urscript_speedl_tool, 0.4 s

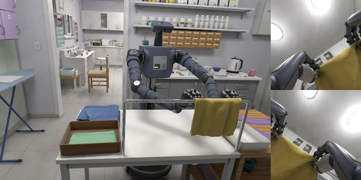R 345 304 817, 24 -11 -96, 6 -99 13, 7, tips 16 35 123, 21 55 125, 4 58 125, -12 55 122, -28 53 110. L 516 302 836, -3 -11 -99, 8 99 -11, 4, tips 15 -33 125, 22 -50 125, 4 -54 126, -13 -54 121, -27 -49 110. Base. Camera 614, 1 31 95, 100 -4 0

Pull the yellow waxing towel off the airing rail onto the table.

speedl(in_tool([0.001, -0.001, -0.011, 0.01, 0.00, 0.01]), a=5) # right
rq_move(255) # right
set_thumb([0.000, 0.000, 0.000]) # right
set_index([0.000, 0.000, 0.000]) # right
set_middle([0.000, 0.000, 0.000]) # right
set_ring([0.000, 0.000, 0.000]) # right
set_little([0.000, 0.000, 0.000]) # right
speedl(in_tool([0.001, 0.001, -0.010, 0.00, 0.00, 0.00]), a=5) # left
rq_move(254) # left
set_thumb([-0.001, -0.003, 0.000]) # left
set_index([0.000, 0.000, 0.000]) # left
set_middle([0.000, 0.000, 0.000]) # left
set_ring([0.000, 0.000, 0.000]) # left
set_little([0.000, 0.000, 0.000]) # left
set_base([0.000, 0.000, 0.000])
